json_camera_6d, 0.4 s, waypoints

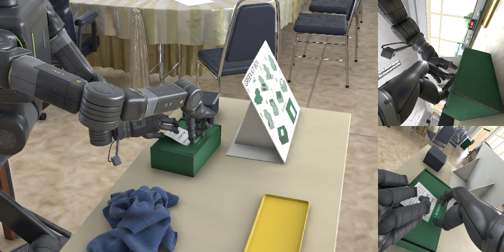R 23 33 1646, 2 88 48, 40 -45 80, 39, tips 15 20 124, 24 74 125, 6 73 125, -10 40 66, -22 39 60. L -56 18 1648, 69 17 71, -69 44 57, 25, tips 16 -24 124, 24 -64 125, 6 -64 125, -10 -40 63, -22 -40 55. Base. Camera 869, 0 -89 -46
{"right": {"position": [0.023, 0.033, 1.646], "rotation": [-0.914, -0.181, 0.362, 0.404, -0.447, 0.798], "gripper": 0.039, "thumb": [0.015, 0.020, 0.124], "index": [0.024, 0.074, 0.125], "middle": [0.006, 0.073, 0.125], "ring": [-0.010, 0.040, 0.066], "little": [-0.022, 0.039, 0.060]}, "left": {"position": [-0.056, 0.018, 1.648], "rotation": [0.212, 0.883, -0.418, -0.695, 0.437, 0.571], "gripper": 0.025, "thumb": [0.016, -0.024, 0.124], "index": [0.024, -0.064, 0.125], "middle": [0.006, -0.064, 0.125], "ring": [-0.010, -0.040, 0.063], "little": [-0.022, -0.040, 0.055]}, "base": [0.000, 0.000, 0.000]}

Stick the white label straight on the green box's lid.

{"right": {"position": [0.021, 0.043, 1.649], "rotation": [-0.915, -0.183, 0.360, 0.403, -0.453, 0.795], "gripper": 0.038, "thumb": [0.016, 0.021, 0.125], "index": [0.024, 0.074, 0.125], "middle": [0.006, 0.073, 0.125], "ring": [-0.010, 0.040, 0.065], "little": [-0.021, 0.039, 0.060]}, "left": {"position": [-0.058, 0.020, 1.650], "rotation": [-0.047, 0.901, -0.431, -0.828, 0.206, 0.522], "gripper": 0.026, "thumb": [0.014, -0.024, 0.125], "index": [0.024, -0.064, 0.125], "middle": [0.006, -0.065, 0.126], "ring": [-0.010, -0.041, 0.065], "little": [-0.021, -0.038, 0.057]}, "base": [0.000, 0.000, 0.000]}
